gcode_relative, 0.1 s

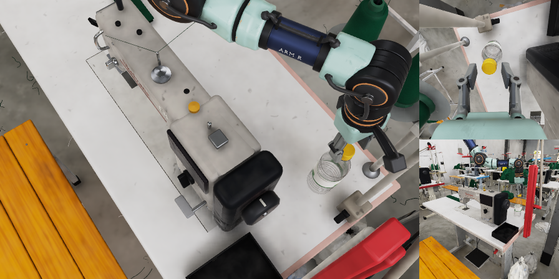R 479 233 993, 14 6 -99, -19 -98 -9, 47. Base. Camera 552 -144 1705, -31 22 -92, 59 81 0

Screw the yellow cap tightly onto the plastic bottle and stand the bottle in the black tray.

G91 G1 X-0.5 Y0.0 Z-2.6 A-0.2 B-4.3 C6.8 S47.4
